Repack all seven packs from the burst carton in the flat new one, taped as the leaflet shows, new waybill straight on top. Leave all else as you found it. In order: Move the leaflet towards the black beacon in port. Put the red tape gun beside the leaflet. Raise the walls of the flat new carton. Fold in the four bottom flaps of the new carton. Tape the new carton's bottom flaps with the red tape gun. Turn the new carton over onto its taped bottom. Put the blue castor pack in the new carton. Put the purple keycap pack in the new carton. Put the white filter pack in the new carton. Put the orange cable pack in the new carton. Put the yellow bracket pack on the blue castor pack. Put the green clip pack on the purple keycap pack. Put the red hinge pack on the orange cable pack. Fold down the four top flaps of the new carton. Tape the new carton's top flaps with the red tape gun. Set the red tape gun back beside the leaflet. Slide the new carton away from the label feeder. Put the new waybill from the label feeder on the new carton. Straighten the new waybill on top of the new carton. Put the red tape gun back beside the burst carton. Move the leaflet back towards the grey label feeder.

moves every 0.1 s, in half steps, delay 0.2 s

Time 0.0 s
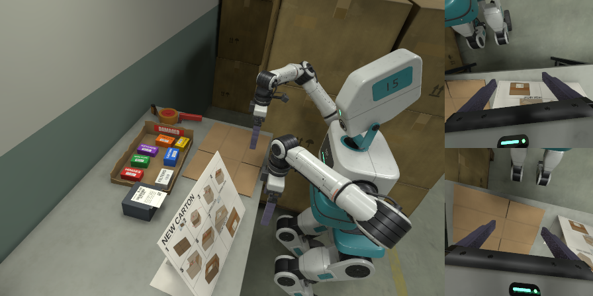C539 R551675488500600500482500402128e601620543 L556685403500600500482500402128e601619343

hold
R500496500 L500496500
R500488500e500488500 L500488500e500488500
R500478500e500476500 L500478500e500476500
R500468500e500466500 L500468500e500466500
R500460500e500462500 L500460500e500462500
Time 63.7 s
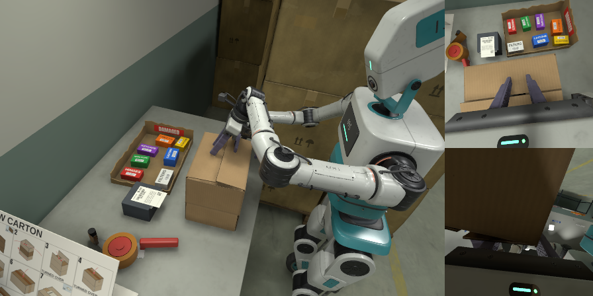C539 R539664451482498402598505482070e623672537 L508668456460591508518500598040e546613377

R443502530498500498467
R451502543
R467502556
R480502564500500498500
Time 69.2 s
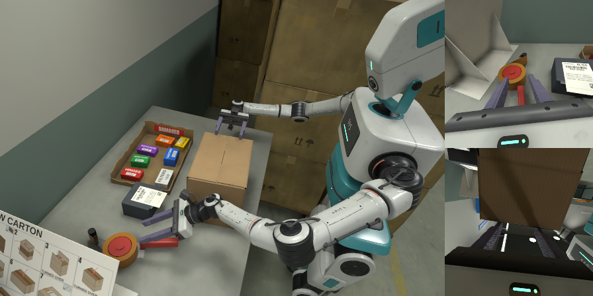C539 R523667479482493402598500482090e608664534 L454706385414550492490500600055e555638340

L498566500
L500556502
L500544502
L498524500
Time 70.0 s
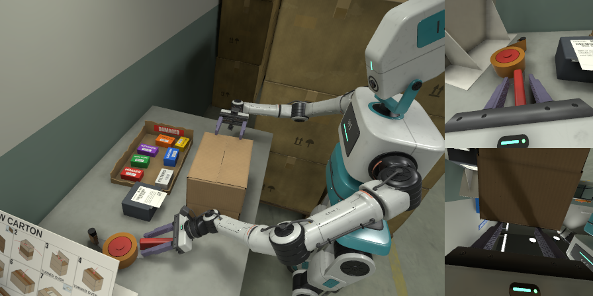C539 R523667479482493402598500482090e608664534 L454724384414550492491500600055e557649347

L498504500500500500460
hold
L498504502500500498460
L498504502500502498468
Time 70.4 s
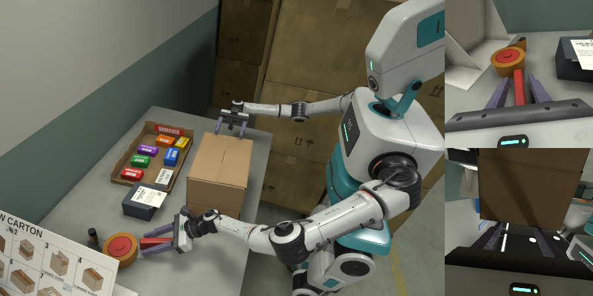C539 R523667479482493402598500482090e608664534 L454724384413550492491500600043e557649347

hold
hold
hold
hold
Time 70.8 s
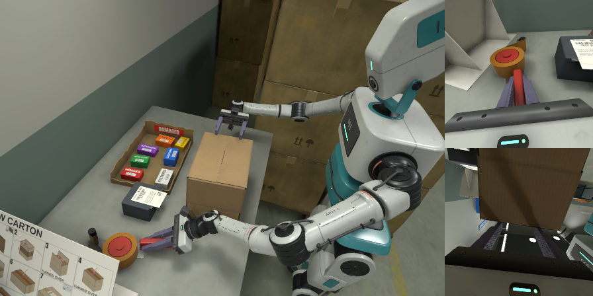C539 R523667479482493402598500482090e608664534 L454724384414550493492500600022e557649346

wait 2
L504446501508496499500
L510392498517490496500
L521366495531484499500e506428430
L539376496545478497500
L548382493551474496500
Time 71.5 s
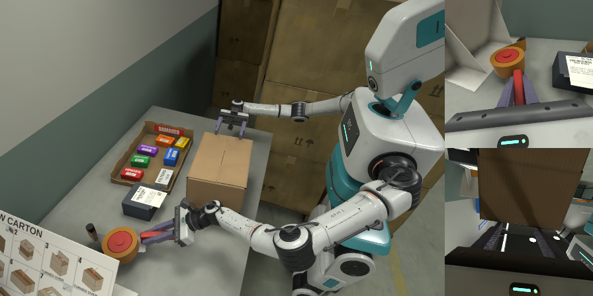C539 R523667479482493402598500482090e608664534 L457710384416553493486491599022e557642340

L552384492551472496500
L557388496551472496500
L559388501550472493500
L561390511550470493500
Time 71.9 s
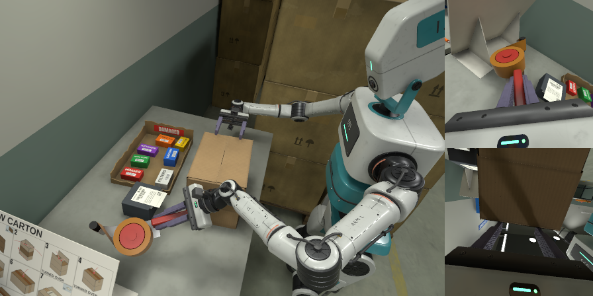C539 R523667479482493402598500482090e608664534 L469685382419559498466456583022e563631325

L559390525548468493500
L557394539548468491500e498468498
L557396549548468491500e489464508
L556400559546468491500
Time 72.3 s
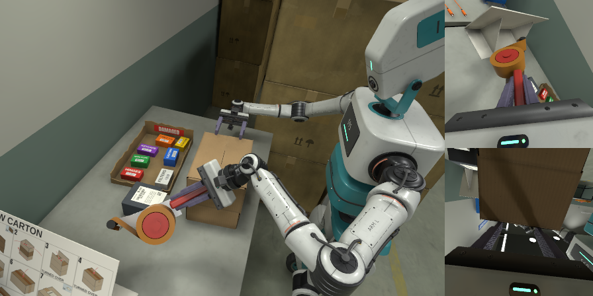C539 R523667479482493402598500482090e608664534 L483662386424565503445434551022e568624317

L552406569544466488500
L551410576544466488500
L551410580544464488500
L551412580545464486500
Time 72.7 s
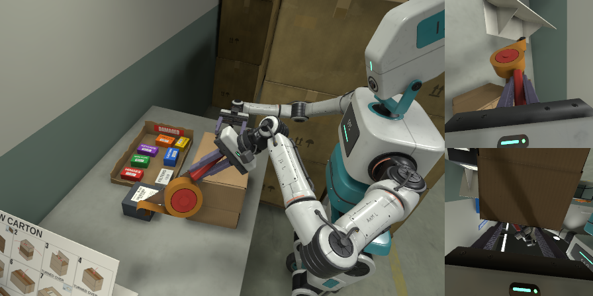C539 R523667479482493402598500482090e608664534 L496642399430571508430429510022e563617323

L548412582545462486500e466448576
L548414582543462486500e479426572
L550416584541462484500e497402562
L547422590539462484500e508396566
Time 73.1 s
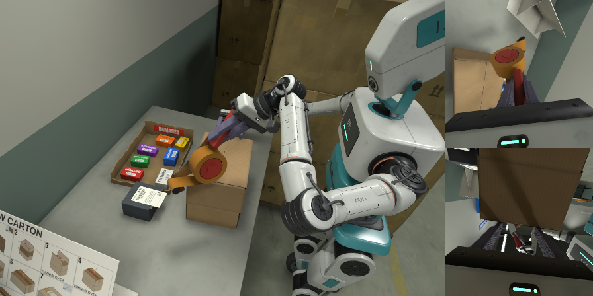C539 R523667479482493402598500482090e608664534 L507623416435575513426442467022e554608338

L540428595539460484500e513408575
L533442606537460481500e509434590
L525456613537460481500e507458602
L516474622537458481500e508474608
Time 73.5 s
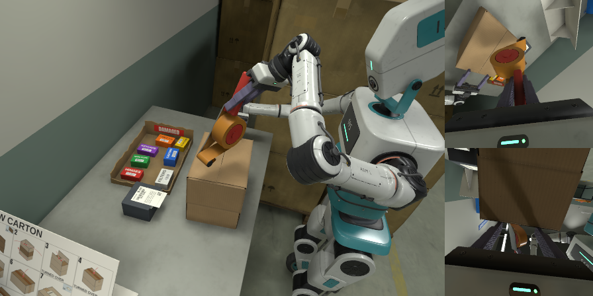C539 R523667479482493402598500482090e608664534 L517607436442579518435467431022e554587354

L506490624536458479500e512484609
L499506625534458479500
L495520627534458479500
L498536623529464482500
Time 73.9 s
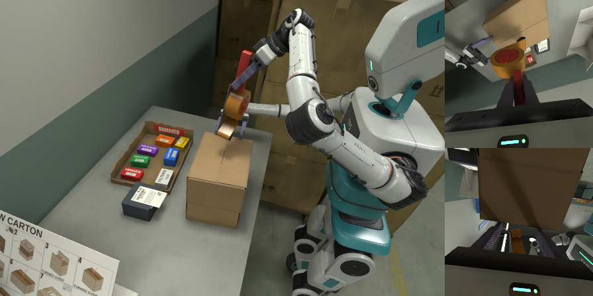C539 R523667479482493402598500482090e608664534 L521603466449583522462502407022e557580385

L501546611522472485500
L500532569513484492500
hold
L492500499
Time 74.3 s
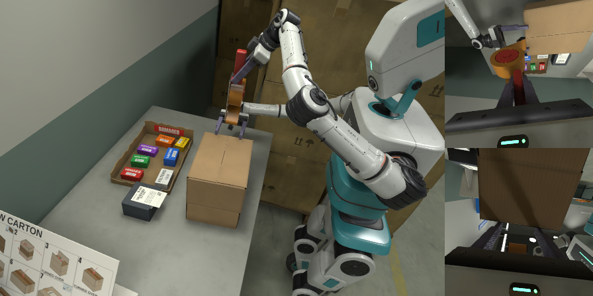C539 R523667479482493402598500482090e608664534 L522610488454585525484519403022e561584402

hold
L496506501
L496534499
L496564499498500500500e480526485
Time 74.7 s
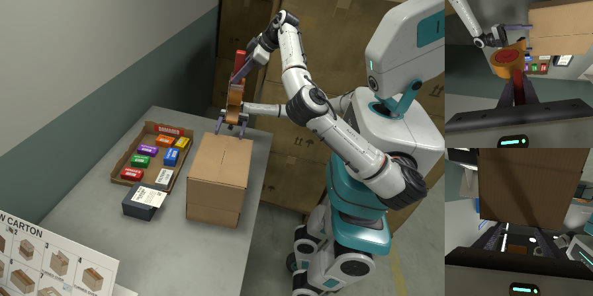C539 R523667479482493402598500482090e608664534 L521610489453585526484520403022e562584404

L496578499e478532487
L498576500496500497500e481534489
L496576499e483532493
L498572500498500500500
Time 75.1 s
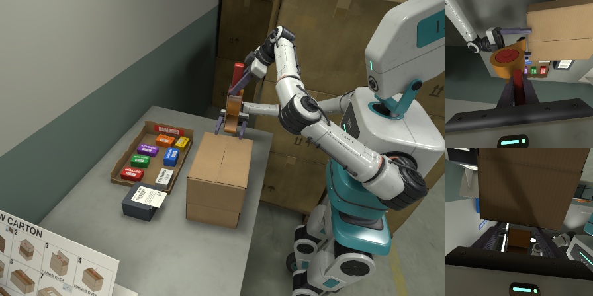C539 R523667479482493402598500482090e608664534 L521624488453585524484519403022e558590401

L497548495496502499500
L496522489
L494512487496500499500
L494508485492500501500
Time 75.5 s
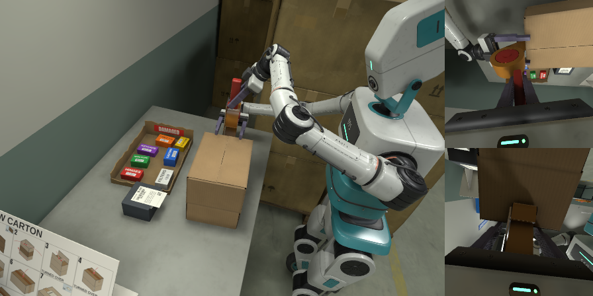C539 R523667479482493402598500482090e608664534 L521637488454586523484517403022e555596400

L494494487
L494478487
L494468489
L496466489
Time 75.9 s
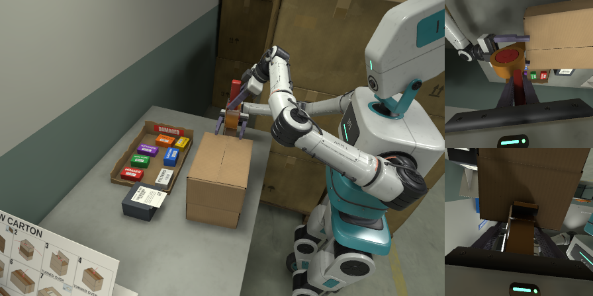C539 R523667479482493402598500482090e608664534 L521636487454585524484519403022e554597398

L494466489
L494468489
L492472485492500501500
L493476481494500501500
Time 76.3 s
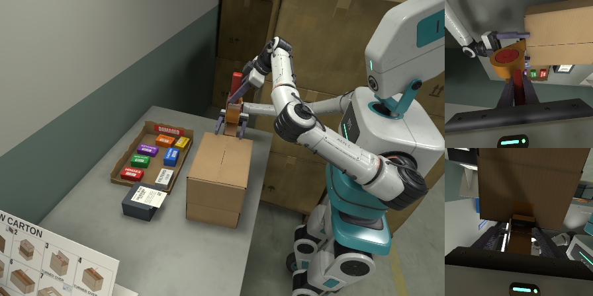C539 R523667479482493402598500482090e608664534 L521629487454585525484519403022e555594399

L492482474496500501500
L492488473498500500500
L492496473502500498500
L490498472504500499500
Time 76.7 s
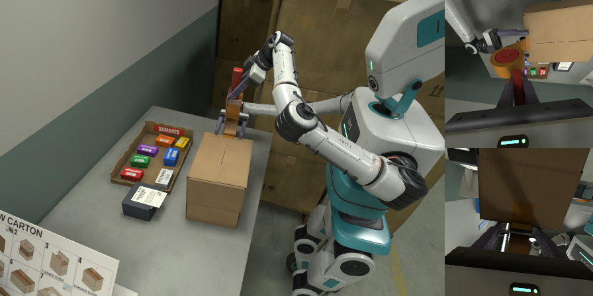C539 R523667479482493402598500482090e608664534 L521624484454585527484522404022e555592396

L488500460502500498500e488500456
L486504447502500498500
L485510437502498498500
L485512437505500497500
